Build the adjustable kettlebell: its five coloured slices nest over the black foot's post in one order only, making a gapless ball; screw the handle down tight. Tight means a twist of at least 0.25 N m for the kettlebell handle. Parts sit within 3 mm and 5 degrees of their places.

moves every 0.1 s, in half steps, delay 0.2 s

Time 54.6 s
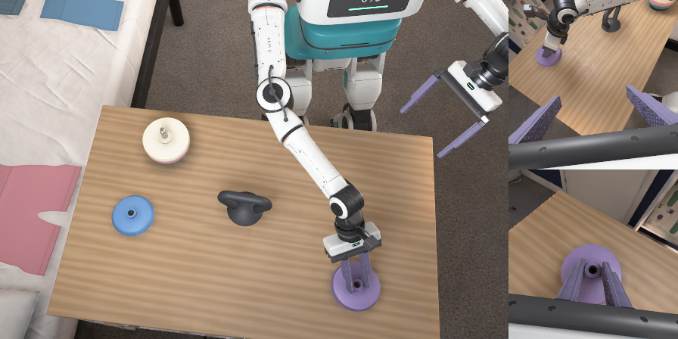C569 R567801287521577440406500467034e514741390 L602750371451582470447500585128e678747423

R501502498500486500500
hold
R500502500500498500500
hold
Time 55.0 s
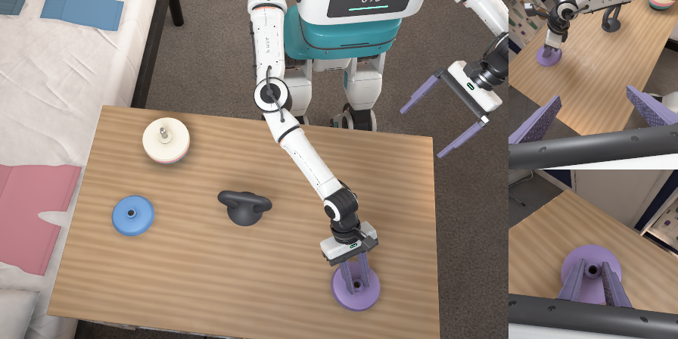C569 R567801287527577442409500458033e512742390 L602750371451582470447500585128e678747423

R500502500500500500490
hold
hold
hold
hold
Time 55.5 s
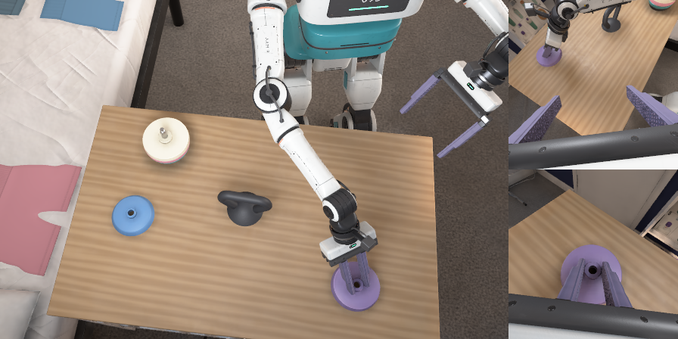C569 R567801287527577442410500457033e512742390 L602750371451582470447500585128e678747423

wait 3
R500496500
R497490501
R490482500
R480476501
R471470497498502499500
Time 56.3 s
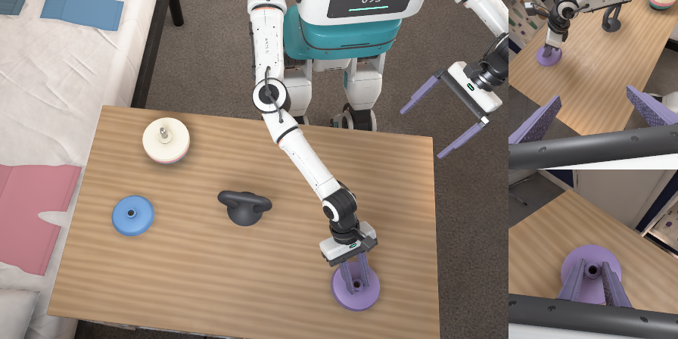C569 R567801287527577443410500457033e512742390 L602750371451582470447500585128e678747423

R468466497
R460466499497502498500
R452462503498504499500
R438462508498506499500
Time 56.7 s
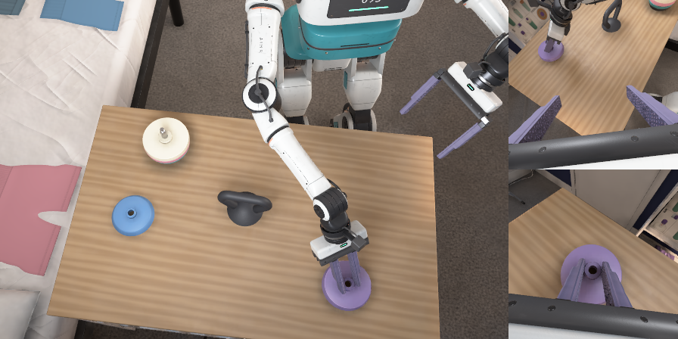C569 R560799287526578443409500458033e506741390 L602750371451582470447500585128e678747423

R428468513498506499500
R415474517497508501500
R410472521497510501500
R406470523498512499500e420484525
